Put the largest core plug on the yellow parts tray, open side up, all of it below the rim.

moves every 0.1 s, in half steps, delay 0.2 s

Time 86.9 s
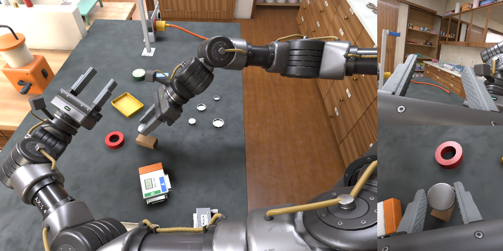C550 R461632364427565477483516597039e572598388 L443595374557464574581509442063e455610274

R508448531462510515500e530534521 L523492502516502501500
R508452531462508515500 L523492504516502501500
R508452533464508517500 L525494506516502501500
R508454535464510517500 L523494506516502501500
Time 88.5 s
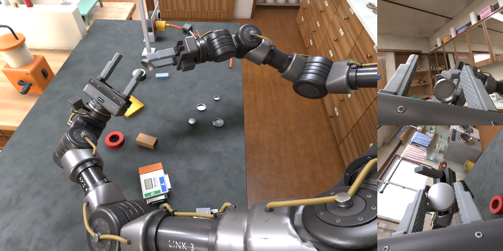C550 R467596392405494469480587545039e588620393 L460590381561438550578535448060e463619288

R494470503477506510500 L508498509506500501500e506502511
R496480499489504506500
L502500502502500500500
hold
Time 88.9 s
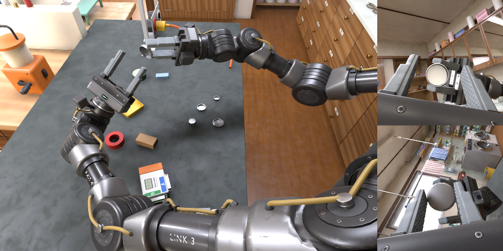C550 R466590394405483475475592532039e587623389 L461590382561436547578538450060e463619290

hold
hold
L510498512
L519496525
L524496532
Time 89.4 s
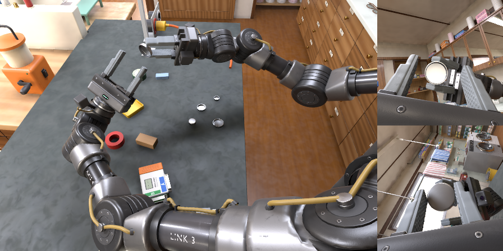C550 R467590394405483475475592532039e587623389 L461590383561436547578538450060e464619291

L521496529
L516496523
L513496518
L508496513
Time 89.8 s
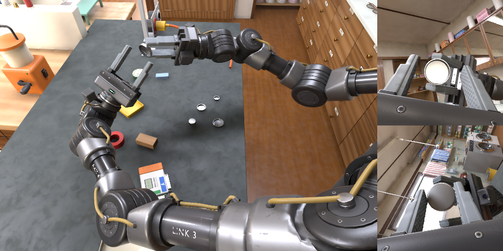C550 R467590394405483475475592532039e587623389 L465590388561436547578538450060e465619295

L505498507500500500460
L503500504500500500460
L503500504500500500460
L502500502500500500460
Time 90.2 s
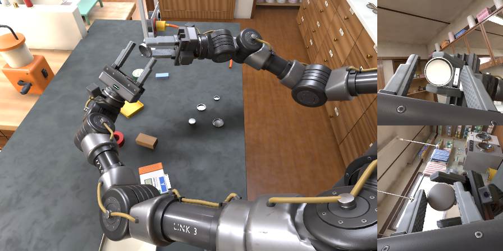C550 R467590394405483475475592532039e587623389 L467589391561436547578538450048e466619296

hold
hold
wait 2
R500500498498500500523
hold
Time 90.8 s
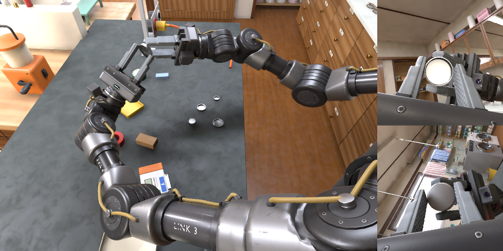C550 R467590394405483475475592532039e587623389 L467589391561436547578538450039e466619296

hold
hold
hold
hold
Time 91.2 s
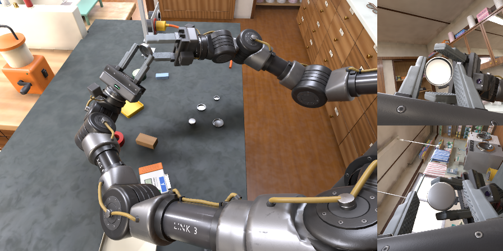C550 R467590394405483475475592531062e587623389 L467589391561436547578538450039e466619297

R508498511 L493504497496500501500
R519496527 L482512489492498503500
R533494545e518498523 L472522489483496505500
R541494556e524498530 L470528493475492509500
R541496558e526496532 L472530501467490510500
R533498549 L473532507464490513500
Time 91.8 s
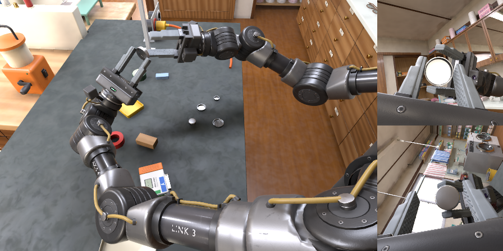C550 R471589400405483475475592531062e590623393 L463592390562441553578536449039e463617292

R522498533 L475530509461490511500
R511500514 L475534511461490511500
L475534511462488513500
L476534513464488513500
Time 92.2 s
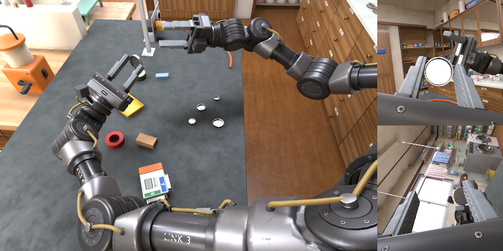C550 R477589408405483475475592531062e594622397 L458598391561461569579529446039e458612285

L478534512464488513500
L480536512461490511500
L480536514461490511500
L480538514461490511500
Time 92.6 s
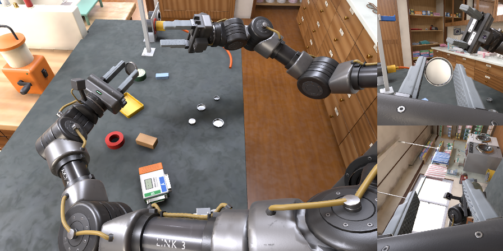C550 R477589408405483475475592531062e594622397 L453606393558485580581522446039e454605282

L480538514464488513500
L480538514462488513500
L482538513462490513500
L482538513462490513500
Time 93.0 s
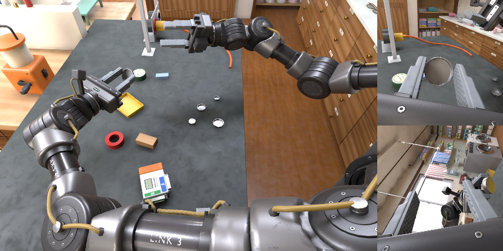C550 R477589408405483475475592531062e594622397 L449613396552511585584515447039e452598283

L482540513461490511500
L484540513461488511500
L484540513462488513500
L486542511462490513500
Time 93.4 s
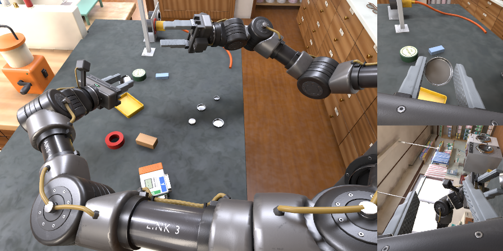C550 R477589408405483475475592531062e594622397 L445621399544537582586508450039e451590289

L488542510461490511500
L490544510461490511500
L492544510464490513500
L493542507466490512500
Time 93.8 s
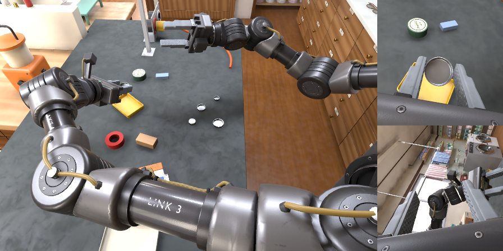C550 R477589408405483475475592531062e594622397 L443630401534560572589503455039e453583299

L493540505469490510500
L494538503475492509500
L498530502485496505500
L500516500492498503500
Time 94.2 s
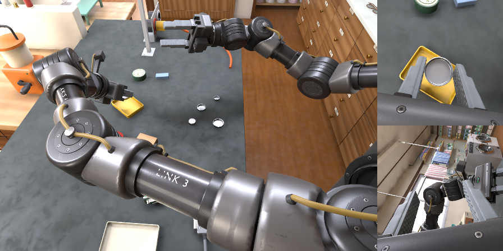C550 R477589408405483475475592531062e594622397 L441638402525577558592500460039e457579311

hold
L500498500
hold
hold
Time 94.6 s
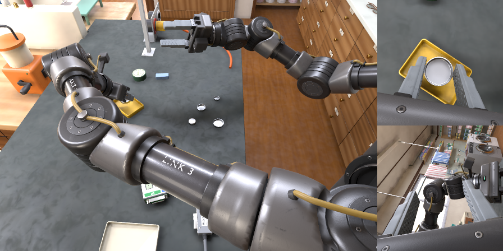C550 R477589408405483475475592531062e594622397 L441641402522581554592500462039e458579313

hold
hold
L500514500
L500528500
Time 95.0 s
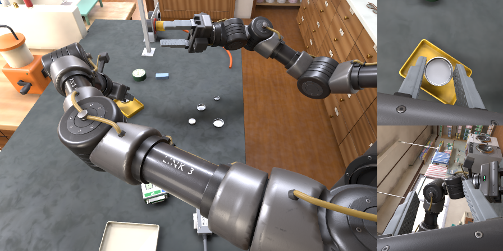C550 R477589408405483475475592531062e594622397 L441641403523581555592500462039e459578313

L502536500
L500532500
L500526498
L500518500
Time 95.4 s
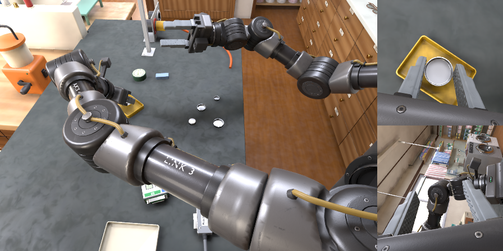C550 R477589408405483475475592531062e594622397 L441647403523581554592500462039e459582314

hold
hold
hold
L500502500500500500510
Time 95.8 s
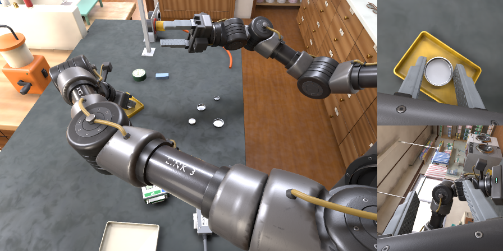C550 R477589408405483475475592531062e594622397 L441649403523581555592500462039e460583314

L500502500500500500509
hold
hold
L502496500
L502478498
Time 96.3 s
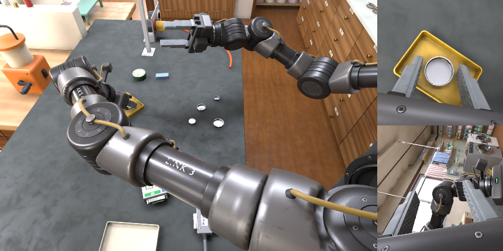C550 R477589408405483475475592531062e594622397 L441650403523581555592500462048e460583314

L497456492
L491430481
L488416470500500500511
L484414456
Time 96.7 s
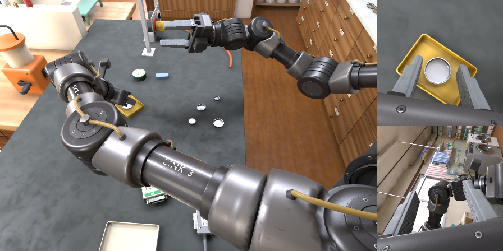C550 R477589408405483475475592531062e594622397 L440642401522581555592500462048e458579311

L481420449500500500517
L481436449
L484454456
L491476475
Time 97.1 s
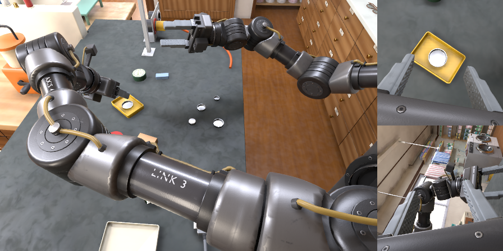C550 R477589408405483475475592531062e594622397 L436626392522581555593501462070e452572301

hold
hold
hold
hold
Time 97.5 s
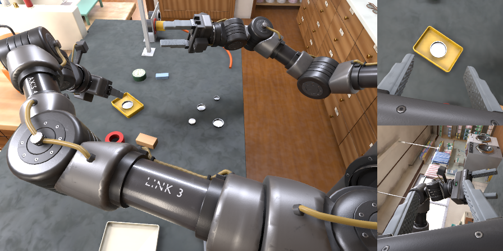C550 R477589408405483475475592531062e594622397 L435623389522581555593500462070e451570298

hold
hold
hold
hold
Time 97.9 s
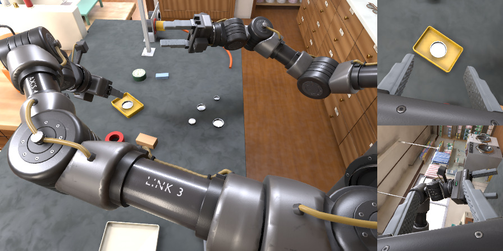C550 R477589408405483475475592531062e594622397 L435623389522581555593500462070e451570298

hold
hold
hold
hold
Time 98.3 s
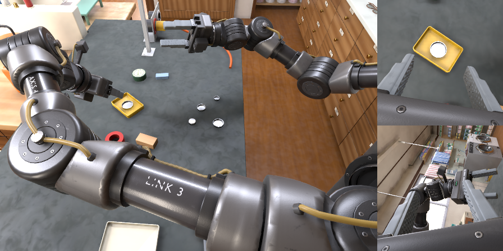C550 R477589408405483475475592531062e594622397 L435623389522581555593500462070e451570298

hold
hold
hold
hold
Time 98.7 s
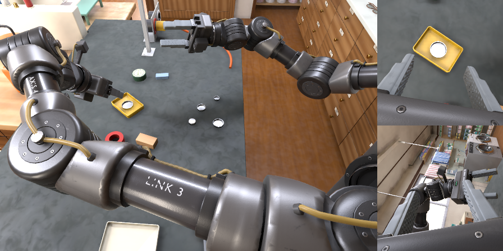C550 R477589408405483475475592531062e594622397 L435623389522581555593500462070e451570298

done
